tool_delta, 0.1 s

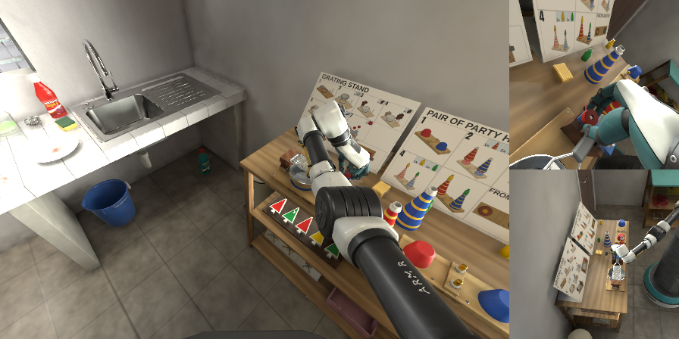R 311 523 513, 1 100 1, 91 0 -42, 20, tips 15 29 125, 24 65 125, 6 63 125, -10 43 56, -22 42 51. Base. Head -1 43. Camera 657, 0 70 71, 100 0 0

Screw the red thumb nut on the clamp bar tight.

R499502500500500500501t500498500i500502500m500502500r500499500l501499501 B500500500
